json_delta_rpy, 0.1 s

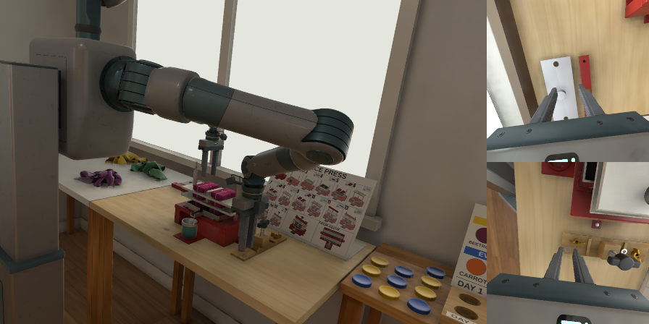R 393 -359 46, 0 0 -100, 100 -5 0, 25. L 739 155 105, -1 -1 -100, -100 0 1, 54. Base. Camera -417 -927 542, 78 59 -22, 62 -77 11

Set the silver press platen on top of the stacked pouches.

{"left": {"position": {"x": 5.8, "y": 8.5, "z": -7.0}}}
